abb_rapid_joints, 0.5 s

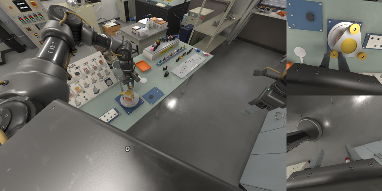R joints 127 40 -124 115 -71 21 99, 480 -309 1182, 0 0 -100, 88 -48 0, 69. L joints 102 38 -126 105 -59 1 -147, 499 308 996, 0 0 -100, -85 52 0, 24. Torso joints 869. Base. Camera 115 30 1554, 51 23 -82, 41 -91 0
T_ROB_R: MoveAbsJ [126.7,40.4,-124.1,114.9,-70.7,21.0,98.7], vmax, fine, tool0;
T_ROB_R: g_MoveTo 68.9;
T_ROB_L: MoveAbsJ [101.6,38.1,-126.5,105.4,-59.4,1.4,-146.8], vmax, fine, tool0;
T_ROB_L: g_MoveTo 23.6;
Set_torso [869.3];
Set_base [0.0,0.0,0.0];

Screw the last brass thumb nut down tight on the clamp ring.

T_ROB_L: MoveAbsJ [101.7,38.0,-126.5,105.3,-59.4,1.6,-147.7], vmax, fine, tool0;
T_ROB_L: g_MoveTo 34.6;
Set_base [0.1,0.0,0.0];
